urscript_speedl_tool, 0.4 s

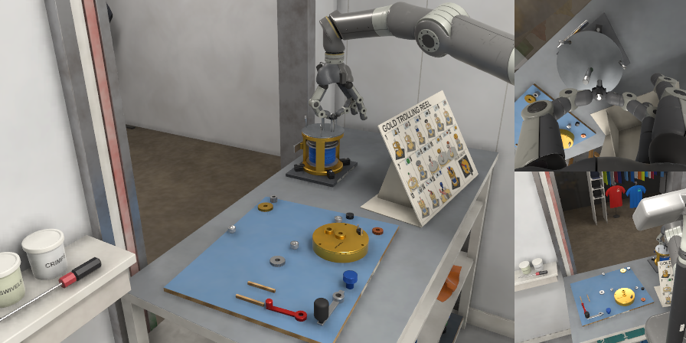R 225 518 1550, 0 100 0, 94 0 34, 20, tips 0 -24 158, 30 95 176, 0 19 160, -30 94 177. Base. Camera 1522, -2 41 91, 100 4 0

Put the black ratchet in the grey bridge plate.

speedl(in_tool([0.001, 0.001, 0.094, 0.00, 0.00, 0.00]), a=5)
rq_move(246)
set_thumb([0.000, 0.000, 0.000])
set_index([0.000, 0.000, 0.000])
set_middle([0.000, 0.000, 0.000])
set_ring([0.000, 0.000, 0.000])
set_base([0.000, 0.000, 0.000])
